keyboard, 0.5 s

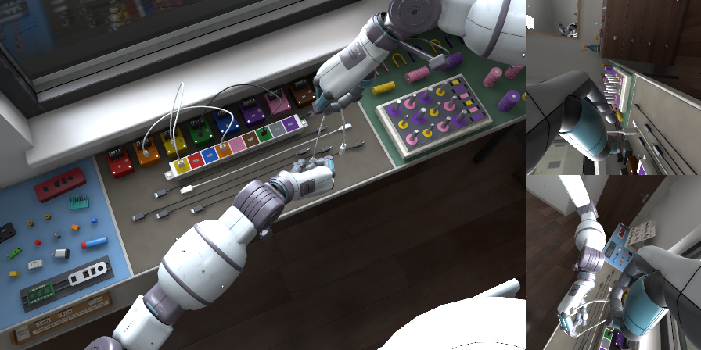R 140 870 486, 0 100 0, -92 0 -39, 0, tips 24 49 134, 28 65 136, 9 56 79. L 116 1164 490, 5 66 75, -99 13 -4, 14, tips 21 -34 153, 23 -82 154, 8 -55 93. Base. Camera 1299, 0 93 37, 100 0 0

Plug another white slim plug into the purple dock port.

L> d3 f8 w15 l1 x9 thumb 0 -7 0 index 1 5 0
